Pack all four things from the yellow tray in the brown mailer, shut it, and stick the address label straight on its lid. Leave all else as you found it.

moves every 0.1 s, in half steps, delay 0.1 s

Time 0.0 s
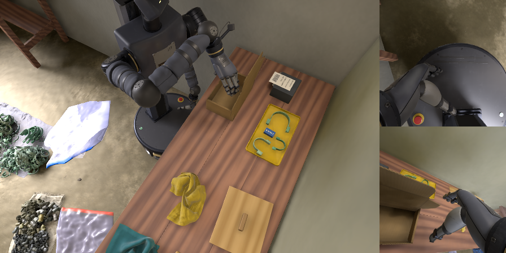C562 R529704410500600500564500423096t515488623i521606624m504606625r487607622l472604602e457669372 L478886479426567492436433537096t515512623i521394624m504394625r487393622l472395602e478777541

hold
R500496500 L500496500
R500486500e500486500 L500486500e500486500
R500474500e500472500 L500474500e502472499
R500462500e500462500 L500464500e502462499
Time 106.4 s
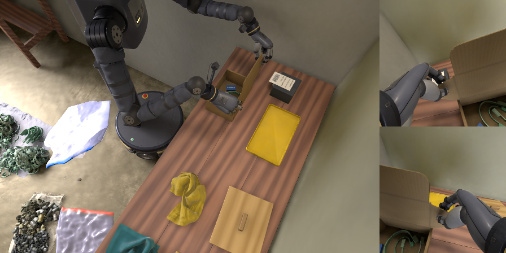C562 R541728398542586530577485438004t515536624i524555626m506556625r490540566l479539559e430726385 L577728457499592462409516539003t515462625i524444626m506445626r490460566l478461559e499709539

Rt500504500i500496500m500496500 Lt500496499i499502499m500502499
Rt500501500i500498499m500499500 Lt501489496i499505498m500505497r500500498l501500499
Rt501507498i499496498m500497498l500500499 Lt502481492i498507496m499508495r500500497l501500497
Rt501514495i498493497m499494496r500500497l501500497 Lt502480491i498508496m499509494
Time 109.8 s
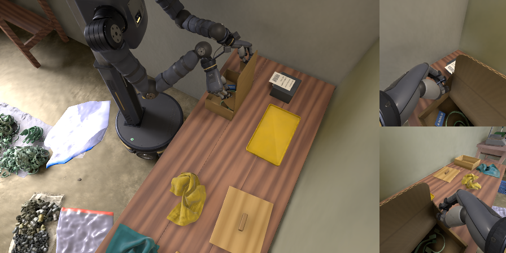C562 R534729412559580493486502401000t518539624i525556627m507550624r490543556l478542551e443735424 L561729457533580450418498442000t519460624i524442627m507448625r490457556l478458551e483723528

R476532526487494480500 L463532508489506479500
R472540528484494479500t497518493m499495497e432512475 L463538511486506478500e448532555
R474544527484494479500e441506457 L463544511487506475500t498482492m499507496e446528556
R476548524484494479500e450502456 L469548510489506474500
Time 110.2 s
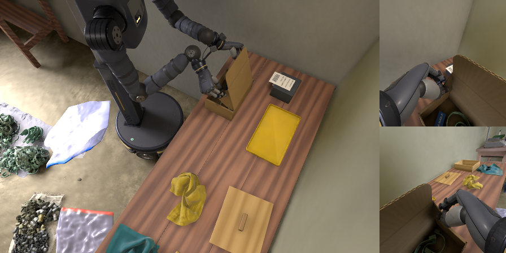C562 R528734416571569485487493401000t518539624i525556627m507550624r490543556l478542551e430738422 L555734460546569444419507443000t519460624i524442627m507449625r490457556l478458551e473730538

R479554520483496480500e453500471 L472550506489506474500
R484556517480496479500 L475554504489504474500t497481492i497515495m499505498
R488558515480496479500 L479556502490504473500
R491554514482496483500m499497498 L482552500491504475500
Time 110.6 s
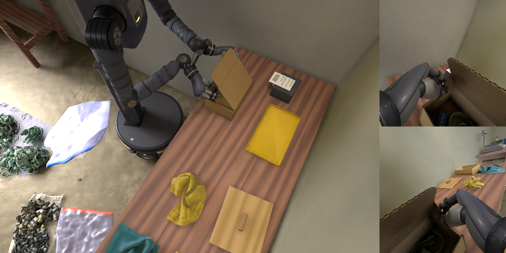C562 R522742419582551476484481403000t517538624i525555627m507550624r490543556l478542551e419738415 L550742464559552438421519442000t518460625i524443626m506450624r490457556l478458551e461735547

R495544512486496487500 L486542499492504481500m500503498
R500530509492496493500 L490528494496504488500
hold
R506506503503496505500t497518492m500498500 L497504490502504504500
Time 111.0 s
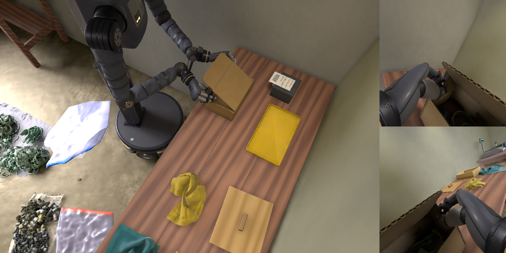C562 R520749420588538472482472406000t517539624i525555627m506549623r490543556l478542551e416738414 L547749466566538435425528440000t517460624i524443627m506450624r490457556l478458551e454737549

R508496503506496511500 L501494488505504509500t496481492
R512486501507496514500 L504482486509502513500
R515476499511496517500 L506474486511502517500
R517472498513496520500 L509470484511504521500
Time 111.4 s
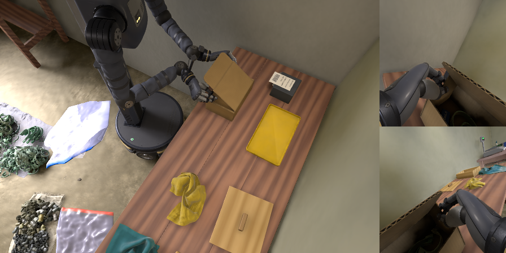C562 R520747420587542473483474405000t517538624i525555627m506549624r490543556l478542551e416738414 L548747465564542436424526441000t517460624i524443627m506449624r490457556l478458551e455736548

R519472497513496520500 L511470483511504521500
R520474496513498520500t496519492i496484494e530500505 L513472482510504519500t496481492i497516494m500503499e539490484
R520476496512498519500 L512474480510504519500e541488483
R519480497510496515500 L511478483509504518500
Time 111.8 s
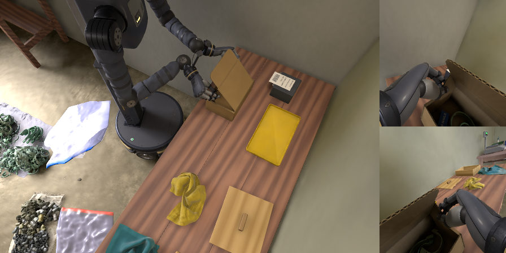C562 R523741418580556478486481403000t517538624i525555627m506549624r490543556l478542551e420739416 L551741464557555439420519442000t517460624i524443627m506449624r490457556l478458551e461735546

R515486499507496512500 L506484486508504511500
R510490502503496510500 L502490487506504506500
R505496502498496505500t495518492m500499499 L500496491504504500500
L499498494t495482492m500502500
